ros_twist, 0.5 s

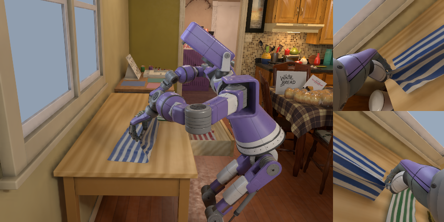R 443 -359 935, -1 0 -100, 99 -12 -1, 0, tips 15 46 121, 21 57 125, 5 53 123, -13 53 122. L 499 156 935, 0 -1 -100, -99 11 0, 0, tips 16 -44 123, 21 -58 126, 4 -55 124, -13 -52 122. Base. Camera 387 1363 1450, -1 -95 -30, -100 0 2

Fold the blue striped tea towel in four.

right_twist: {linear: {x: 0.096, y: -0.016, z: -0.033}, angular: {x: 0.00, y: 0.00, z: 0.00}}
right_gripper: {position: 0.000}
right_thumb: {thumb_x: 0.000, thumb_y: 0.000, thumb_z: 0.000}
right_index: {index_x: 0.000, index_y: 0.000, index_z: 0.000}
right_middle: {middle_x: 0.000, middle_y: 0.000, middle_z: 0.000}
right_ring: {ring_x: 0.000, ring_y: 0.000, ring_z: 0.000}
left_twist: {linear: {x: 0.094, y: -0.011, z: -0.032}, angular: {x: 0.00, y: 0.00, z: 0.00}}
left_gripper: {position: 0.000}
left_thumb: {thumb_x: 0.000, thumb_y: 0.000, thumb_z: 0.000}
left_index: {index_x: 0.000, index_y: 0.000, index_z: 0.000}
left_middle: {middle_x: 0.000, middle_y: 0.000, middle_z: 0.000}
left_ring: {ring_x: 0.000, ring_y: 0.000, ring_z: 0.000}
cmd_vel: {linear: {x: 0.000, y: 0.000}, angular: {z: 0.000}}
